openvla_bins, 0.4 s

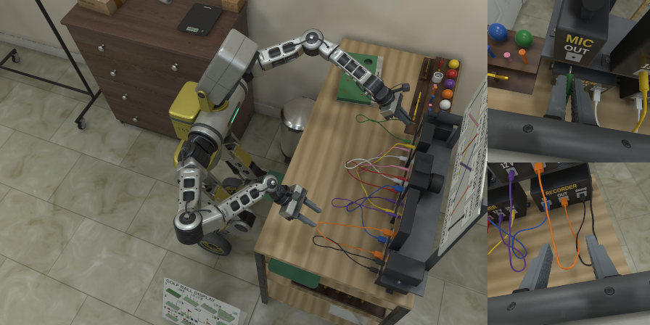R 240 185 1388, 79 55 27, -39 79 -47, 45. L 632 -166 1594, 74 57 37, -39 80 -46, 9. Base. Camera 2292, -7 -53 -84

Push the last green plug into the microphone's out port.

128 128 128 128 128 128 105 140 133 124 128 128 128 0 128 128 128
